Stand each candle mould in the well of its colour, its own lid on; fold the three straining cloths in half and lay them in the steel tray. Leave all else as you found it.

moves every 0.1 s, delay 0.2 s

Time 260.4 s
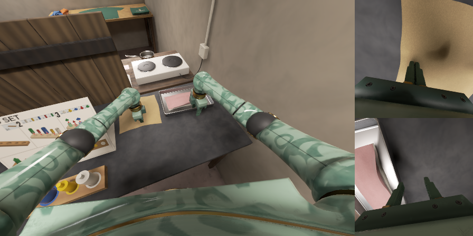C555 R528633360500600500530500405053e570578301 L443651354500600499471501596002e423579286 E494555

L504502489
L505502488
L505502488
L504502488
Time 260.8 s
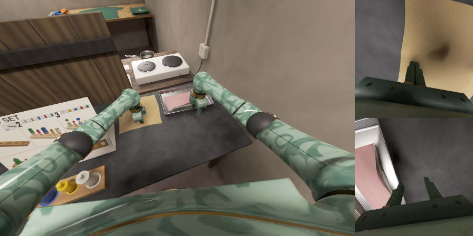C555 R528633360500600500530500405053e570578301 L444651351500600500471500596001e421581284 E494555

L504502489
L503502492
hold
hold
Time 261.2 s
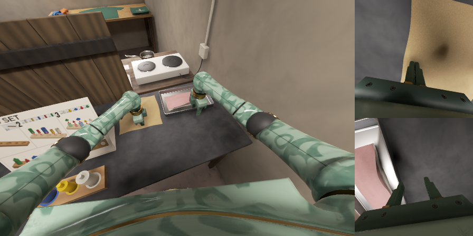C555 R528633360500600500530500405053e570578301 L446651347500600500471500596001e419583281 E494555

hold
L502501493
L505501488
L507501482
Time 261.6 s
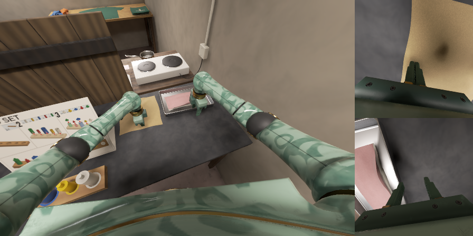C555 R528633360500600500530500405053e570578301 L446651347500600500471500596001e418583281 E494555

L509501478
L509501477
L509501478
L506501485
